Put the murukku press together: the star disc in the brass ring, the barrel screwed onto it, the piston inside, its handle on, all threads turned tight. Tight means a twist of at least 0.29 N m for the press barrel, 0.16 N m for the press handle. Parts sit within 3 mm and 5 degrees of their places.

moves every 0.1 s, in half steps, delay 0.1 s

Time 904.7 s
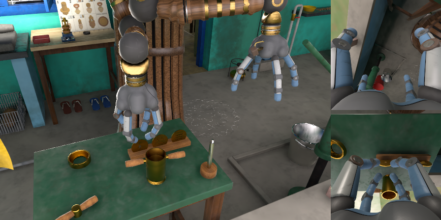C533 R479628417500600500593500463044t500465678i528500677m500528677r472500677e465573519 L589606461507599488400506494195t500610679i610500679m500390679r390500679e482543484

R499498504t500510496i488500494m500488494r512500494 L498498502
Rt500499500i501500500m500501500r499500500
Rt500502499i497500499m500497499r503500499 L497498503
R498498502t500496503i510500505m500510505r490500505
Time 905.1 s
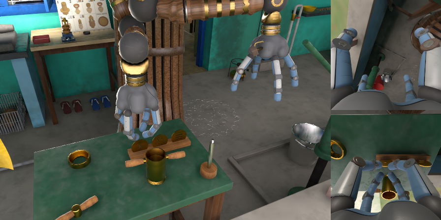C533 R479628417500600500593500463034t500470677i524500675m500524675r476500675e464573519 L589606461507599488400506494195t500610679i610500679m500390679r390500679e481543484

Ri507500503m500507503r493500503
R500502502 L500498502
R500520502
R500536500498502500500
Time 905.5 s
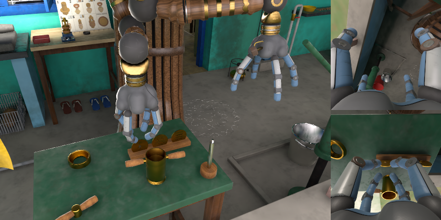C533 R479629417500600500593500463043t500468679i531500679m500531679r469500679e464573519 L589606461507599488400506494195t500610679i610500679m500390679r390500679e481543484

R500536502
R500526502
R500514502
hold
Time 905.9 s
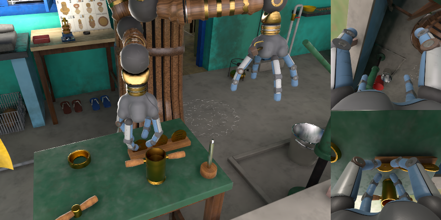C533 R479636417500600500592500462044t500468679i532500679m500532679r468500679e462574520 L589606461507599488400506494195t500610679i610500679m500390679r390500679e481543484

hold
hold
R498500502
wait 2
Rt500501500
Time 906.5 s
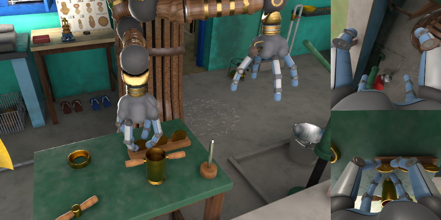C533 R479637417500600500592500462044t500468679i532500679m500532679r468500679e462574520 L589606461507599488400506494195t500610679i610500679m500390679r390500679e481543484

Rt500505500i495500500m500495500r505500500
hold
Rt500505500i495500500m500495500r505500500
Rt500505500i495500500m500495500r505500500
Rt500505500i495500500m500495500r505500500
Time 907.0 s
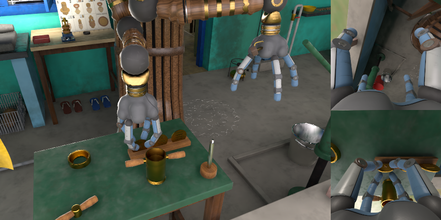C533 R479637417500600500592500462033t500474679i527500679m500527679r473500679e462574520 L589606461507599488400506494195t500610679i610500679m500390679r390500679e481543484

Rt500505500i495500500m500495500r505500500
Rt500505500i495500500m500495500r505500500
Rt500505500i495500500m500495500r505500500
Rt500505500i494500500m500494500r506500500
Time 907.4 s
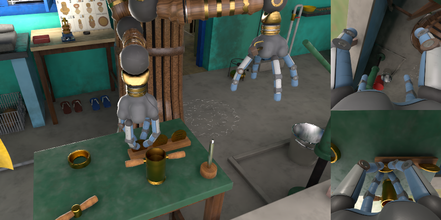C533 R479637417500600500592500462021t500480679i521500679m500521679r479500679e462574520 L589606461507599488400506494195t500610679i610500679m500390679r390500679e481543484

Rt500505500i494500500m500494500r506500500
Rt500505500i494500500m500494500r506500500
Rt500505500i494500500m500494500r506500500
Rt500506499i494500499m500494499r506500499
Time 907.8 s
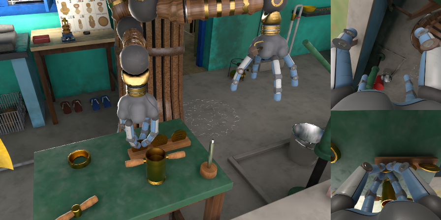C533 R479637417500600500592500462009t500486679i515500680m500515680r485500680e462574520 L589606461507599488400506494195t500610679i610500679m500390679r390500679e481543484

Rt500502499i497500498m500496498r504500498
Rt500510493i484500490m500484490r516499490
Rt500518488i473500481m501473481r527499481
Rt500522485i468501476m501468476r533499476
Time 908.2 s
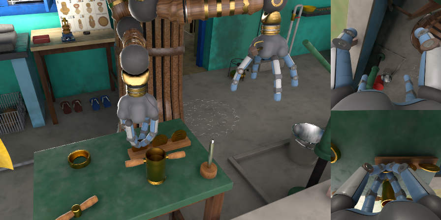C533 R479637417500600500592500462004t500488678i512499679m500512679r488501679e462574520 L589606461507599488400506494195t500610679i610500679m500390679r390500679e481543484

Rr531499477
R500488502i470501478
R500472502
R483464502496498499500m501470478e499500504
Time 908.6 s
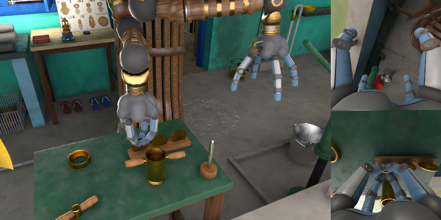C533 R479635417500600500592500462002t500489678i511499678m500511678r489501678e462574520 L589606461507599488400506494195t500610679i610500679m500390679r390500679e481543484

R458462503489498495500e476512517
R439472505483500492500e445528533
R431488505478500489500e415538542
R433498506476498488500
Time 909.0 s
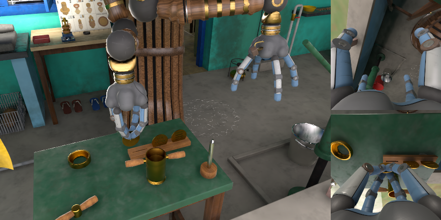C533 R470628417504599490593492463002t500489678i511499678m500511678r489501678e456578525 L589606461507599488400506494195t500610679i610500679m500390679r390500679e481543484

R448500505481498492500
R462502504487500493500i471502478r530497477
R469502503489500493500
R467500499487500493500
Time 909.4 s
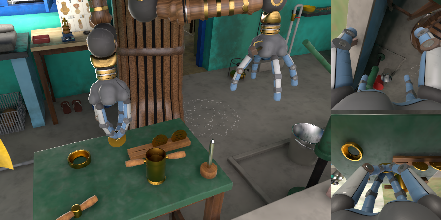C533 R460628417510597476592482465002t500489678i511499678m500511678r489501678e433584532 L589606461507599488400506494195t500610679i610500679m500390679r390500679e481543484

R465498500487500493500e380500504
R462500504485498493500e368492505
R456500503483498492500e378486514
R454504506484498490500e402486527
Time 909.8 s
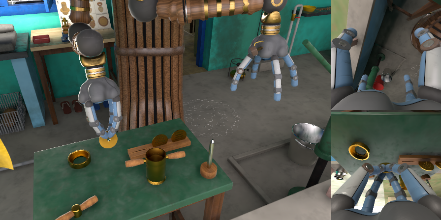C533 R452628416514593466591475468002t500489678i511499678m500511678r489501678e406584534 L589606461507599488400506494195t500610679i610500679m500390679r390500679e481543484

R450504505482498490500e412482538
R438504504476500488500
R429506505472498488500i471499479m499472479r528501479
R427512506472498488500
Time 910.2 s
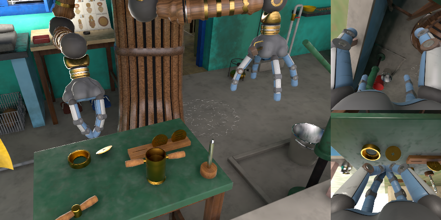C533 R440629416521585452589463474000t500491677i510500677m501509677r491499676e383580543 L589606461507599488400506494195t500610679i610500679m500390679r390500679e481543484

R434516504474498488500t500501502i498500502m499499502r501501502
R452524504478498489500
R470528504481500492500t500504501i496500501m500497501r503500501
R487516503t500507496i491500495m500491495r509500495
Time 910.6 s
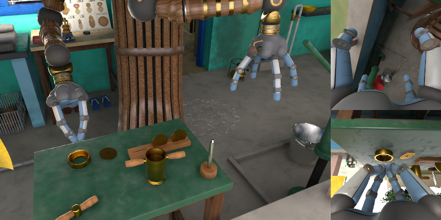C533 R427633416528573438586452482003t500488680i512500681m500512680r488500680e367572555 L588606461507599488400506494195t500610679i610500679m500390679r390500679e481543484

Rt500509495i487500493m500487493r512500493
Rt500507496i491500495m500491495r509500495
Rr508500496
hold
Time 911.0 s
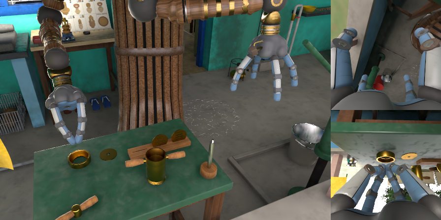C533 R426635417529571436585451484002t500489680i511500680m500511680r489500680e366571557 L589606461507599488400506494195t500610679i610500679m500390679r390500679e481543484

R514496501509500504500t500506497i492501496m500492496
R531496499522500511500r508501496
R542494495529500515500
R546494496531500515500m499492496
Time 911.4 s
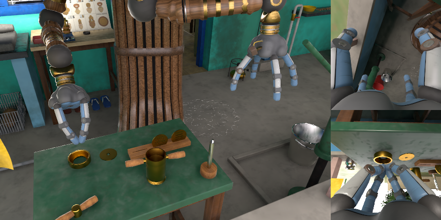C533 R430634416525579444588457479002t500489680i511500681m500511680r489500680e369573553 L588606461507599488400506494195t500610679i610500679m500390679r390500679e481543484

R544494497531500515500
R542494497531502515500r507500496
R535494498528502512500m500492496
R527496500518500510500t500505497i493500496e588520462
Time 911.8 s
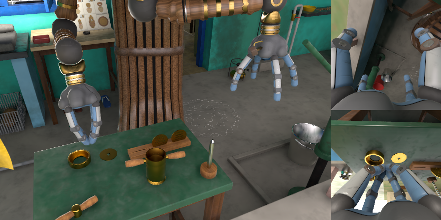C533 R439634416517592463591472470002t500490680i511500681m500511680r488500680e387581540 L589606461507599488400506494195t500610679i610500679m500390679r390500679e481543484

R518498502513500507500i493501496
R515496497511502507500e604514484
R517496498511500507500t500505497m500493496e640512490
R519502506513500507500r507499496e653504495
